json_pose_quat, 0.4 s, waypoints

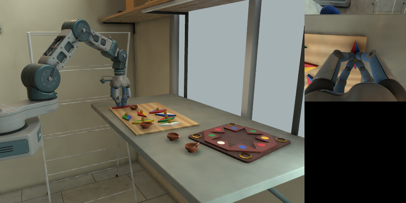R 592 312 36, 0 0 -100, 68 74 0, 9, tips 0 -14 157, 14 0 158, 0 15 158, -14 0 157. Base. Camera 213 -996 368, 39 89 -23, 91 -40 -2
{"arm": {"position": [0.592, 0.312, 0.036], "rotation": [0.003, 0.364, 0.931, 0.000], "gripper": 0.009, "thumb": [0.000, -0.014, 0.157], "index": [0.014, 0.000, 0.158], "middle": [0.000, 0.015, 0.158], "ring": [-0.014, 0.000, 0.157]}, "base": [0.000, 0.000, 0.000]}

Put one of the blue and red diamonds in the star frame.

{"arm": {"position": [0.591, 0.310, 0.050], "rotation": [0.002, 0.352, 0.936, -0.001], "gripper": 0.000, "thumb": [0.000, -0.009, 0.155], "index": [0.006, 0.000, 0.154], "middle": [0.000, 0.006, 0.154], "ring": [-0.007, 0.000, 0.153]}}
